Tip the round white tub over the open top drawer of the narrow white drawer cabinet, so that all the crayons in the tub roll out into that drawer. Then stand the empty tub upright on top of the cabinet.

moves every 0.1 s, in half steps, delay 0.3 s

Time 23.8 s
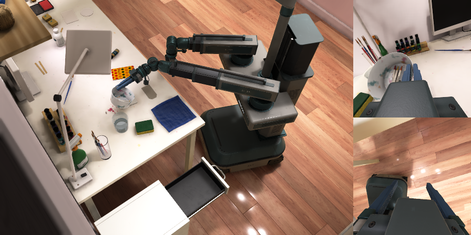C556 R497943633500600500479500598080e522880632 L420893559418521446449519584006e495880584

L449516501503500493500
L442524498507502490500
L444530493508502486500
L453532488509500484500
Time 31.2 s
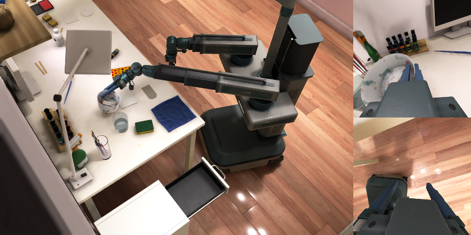C556 R497943633500600500479500598080e523880632 L400897553419527448451518585010e474880577

L608494502499496502500
L608496474500496500500
L604498454500496500500
L597498436500494500500
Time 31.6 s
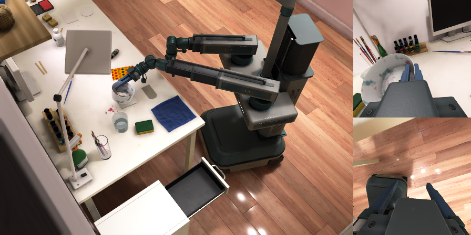C556 R497943633500600500479500598080e522880632 L420893561419521445448518583010e492880587

L588498425500494500500
L581498418500494500500
L576498413500494500500
L570498411500492500500
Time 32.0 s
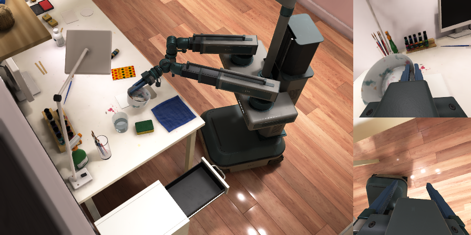C556 R497942633500600500479500598080e522880632 L441893551421521442445518582010e512880581

L568496408500492500500
L564496406498494499500
L560496400498494499500
L552498398500494500500
